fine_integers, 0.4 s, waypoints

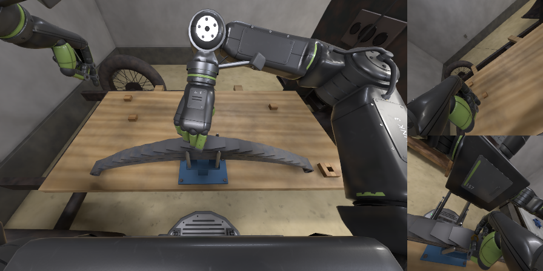R 297 4 184, -1 0 -100, -97 23 1, 6, tips 17 31 106, 18 59 108, 6 44 73, -10 40 65, -21 39 58. L 414 277 280, 0 0 -100, -100 -1 0, 0, tips 21 -44 80, 17 -48 124, 6 -44 74, -10 -40 66, -23 -38 60. Base. Head 0 52. Camera 96 2 467, 61 0 -79, 0 -100 0
29721,387,18351,19483,-24580,-60,584,1739,3057,10590,1817,5918,10819,646,4363,7289,-992,4004,6469,-2118,3936,5835,41412,27668,28024,-22301,22120,-65,0,2089,-4408,8020,1724,-4754,12439,596,-4367,7432,-1014,-3989,6630,-2263,-3828,6017,0,0,0,-36,9080

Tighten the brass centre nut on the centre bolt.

29947,377,18365,6664,-30618,-8,0,1800,3753,10337,2009,5037,10321,649,4364,6873,-989,3999,6076,-2086,3940,5480,41439,27662,27976,-22300,22110,-78,0,2082,-4399,8013,1713,-4810,12416,588,-4343,7486,-1016,-3989,6619,-2238,-3825,6050,7,0,0,-40,9078
